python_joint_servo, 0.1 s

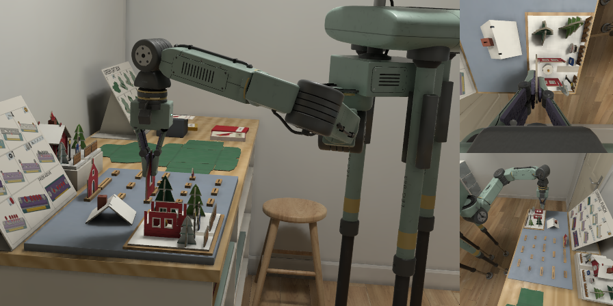R joints -59 105 76 100 -108 -100 67, 709 52 167, 0 -1 -100, -93 38 0, 3. Torso joints 618. Base. Camera 958 1400 516, -30 -93 -22, -96 29 5
arm.servo_j([-1.024, 1.824, 1.327, 1.744, -1.879, -1.750, 1.175])
arm.gripper.move(0.003)
torso.move(0.618)
base.move(0.000, 0.000, 0.000)

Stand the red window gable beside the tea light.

arm.servo_j([-1.053, 1.799, 1.338, 1.759, -1.852, -1.747, 1.195])
arm.gripper.move(0.000)
